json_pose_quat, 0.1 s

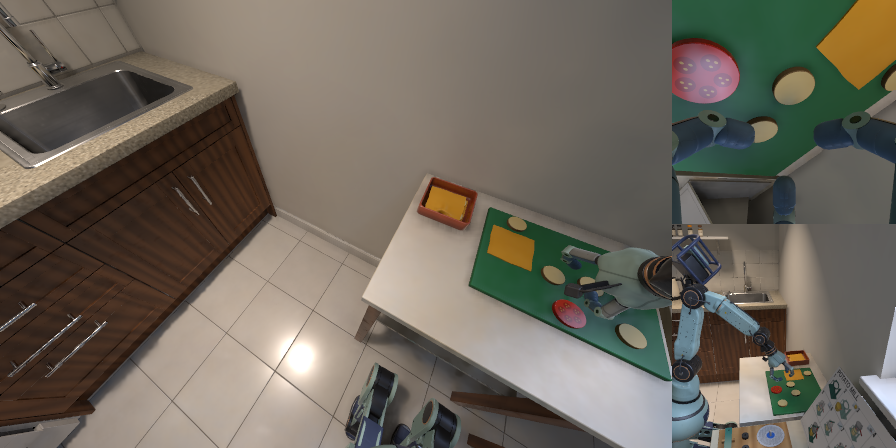R 470 -109 84, 47 -11 -87, 87 20 45, 48, tips 0 -32 133, 28 16 132, -27 16 133. Base. Camera 65 246 514, 49 29 -82, 50 -86 0
{"arm": {"position": [0.470, -0.109, 0.084], "rotation": [0.225, 0.622, 0.741, 0.113], "gripper": 0.048, "thumb": [0.000, -0.032, 0.133], "index": [0.028, 0.016, 0.132], "middle": [-0.027, 0.016, 0.133]}, "base": [0.000, 0.000, 0.000]}

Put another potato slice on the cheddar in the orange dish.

{"arm": {"position": [0.451, -0.168, 0.078], "rotation": [0.148, 0.619, 0.770, 0.043], "middle": [-0.027, 0.016, 0.132]}}
